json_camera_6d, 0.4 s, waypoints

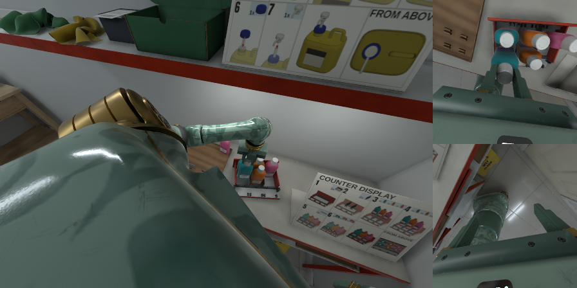R 399 464 402, 0 62 78, 55 66 -52, 110. L 143 79 654, -1 63 78, 97 18 -14, 31. Base. Head 57 51. Camera 791, 0 -62 -78
{"right": {"position": [0.399, 0.464, 0.402], "rotation": [0.838, -0.426, 0.341, 0.546, 0.656, -0.522], "gripper": 0.110}, "left": {"position": [0.143, 0.079, 0.654], "rotation": [0.231, -0.755, 0.613, 0.973, 0.184, -0.140], "gripper": 0.031}, "base": [0.000, 0.000, 0.000], "head": [0.993, 0.899]}

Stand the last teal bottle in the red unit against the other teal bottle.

{"right": {"position": [0.399, 0.465, 0.402], "rotation": [0.838, -0.427, 0.341, 0.546, 0.656, -0.522], "gripper": 0.110}, "left": {"position": [0.143, 0.110, 0.692], "rotation": [0.231, -0.760, 0.607, 0.973, 0.185, -0.137], "gripper": 0.001}, "base": [0.000, 0.000, 0.000], "head": [0.992, 0.898]}
